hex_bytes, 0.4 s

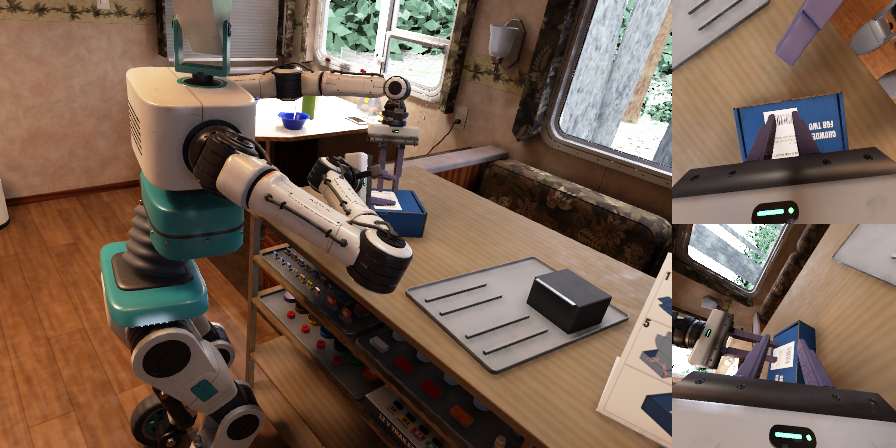R 184 461 1118, 64 35 68, 6 87 -50, 51. L 194 497 1223, 3 97 -24, -99 0 -11, 30. Base. Camera 628, 5 45 89, 99 -11 0

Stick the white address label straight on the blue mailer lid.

8047FF8017FF7FE8045F867AA3D5A57FD80F7F9740800800800
